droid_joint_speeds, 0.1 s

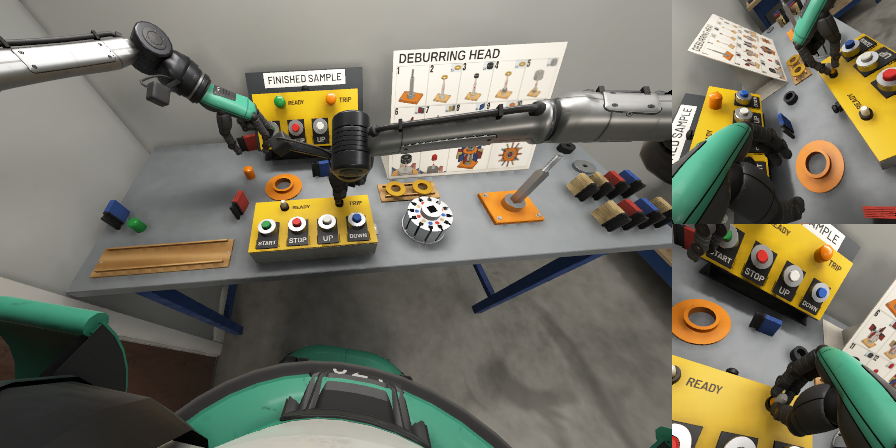R joints 103 18 -105 108 58 -74 99, 458 61 88, -6 8 -100, 100 0 -6, 2, tips 15 38 124, 24 56 125, 6 55 126, -10 43 56, -22 42 51. L joints 115 61 -118 84 133 -58 -61, 539 282 134, -1 1 -100, -37 93 1, 46, tips 15 -16 124, 24 -77 126, 6 -77 126, -10 -40 66, -21 -39 60. Torso joints 262. Base. Head 9 49. Camera 121 11 464, 56 10 -82, 15 -99 -2

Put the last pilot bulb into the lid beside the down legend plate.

[0.08, -0.29, -0.21, 0.10, -0.46, -0.40, 0.31, 1.00, 0.000, 0.000, 0.000, 0.000, 0.000, 0.000, 0.000, 0.000, 0.000, 0.000, 0.000, 0.000, 0.000, 0.000, 0.000, -0.01, -0.02, 0.00, -0.02, 0.01, 0.00, 0.00, 0.52, 0.000, 0.000, 0.000, 0.000, 0.000, 0.000, 0.000, 0.000, 0.000, 0.000, 0.000, 0.000, 0.000, 0.000, 0.000, 0.001, 0.000, 0.000, 0.00, 0.00, 0.00]
